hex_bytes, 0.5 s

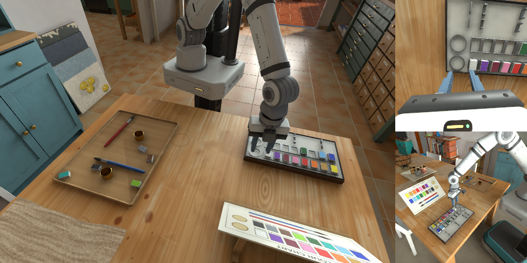R 217 507 442, 1 100 0, 99 -1 -14, 38. Camera 574, 1 70 72, 100 -1 0

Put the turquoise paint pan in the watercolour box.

6832297F480E7F76BEA69
